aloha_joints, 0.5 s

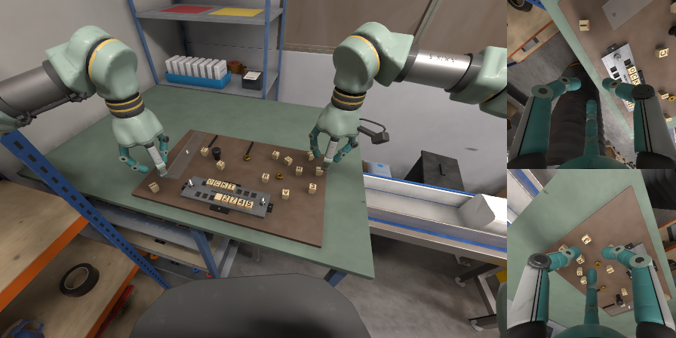R joints 108 43 -96 105 -113 114 110, 477 -214 1083, 0 0 -100, -8 100 0, 38, tips 0 -27 147, 23 14 147, -23 14 147. L joints 97 43 -80 106 -127 129 -2, 475 213 1083, 0 0 -100, 94 -35 0, 39, tips 0 27 147, 23 -14 146, -24 -14 147. Torso joints 389. Base. Head -3 45. Camera 108 -5 1427, 71 -4 -71, -6 -100 0
[1.699, 0.749, -1.399, 1.845, -2.217, 2.245, -0.041, 0.27, 0.000, 0.027, 0.147, 0.023, -0.014, 0.146, -0.024, -0.014, 0.147, 1.887, 0.751, -1.672, 1.835, -1.976, 1.982, 1.917, 0.27, 0.000, -0.027, 0.147, 0.023, 0.014, 0.147, -0.023, 0.014, 0.147, 0.389, 0.000, 0.000, 0.000, -0.060, 0.782]

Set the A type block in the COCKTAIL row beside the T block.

[1.689, 0.482, -1.496, 1.788, -2.140, 2.063, -0.569, 0.27, 0.000, 0.027, 0.147, 0.024, -0.013, 0.147, -0.024, -0.014, 0.147, 1.873, 0.687, -1.793, 1.625, -1.933, 1.858, 1.005, 0.27, 0.000, -0.027, 0.147, 0.023, 0.014, 0.147, -0.023, 0.014, 0.147, 0.389, 0.000, 0.000, 0.000, -0.059, 0.782]
